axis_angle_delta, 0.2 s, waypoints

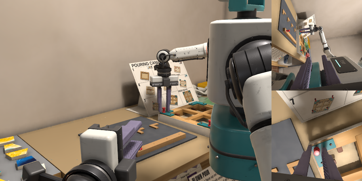R 390 -566 61, 0 0 -100, -87 -49 0, 29. L 270 227 251, 0 -100 0, 1 0 100, 30. Base. Camera 104 704 458, 31 -92 -23, -95 -32 -2

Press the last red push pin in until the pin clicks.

right position: 0.0 0.1 1.1
left position: 0.0 0.0 0.0; rotation: -0.76 0.16 -0.63 0.2
base: 0.0 0.0 0.0
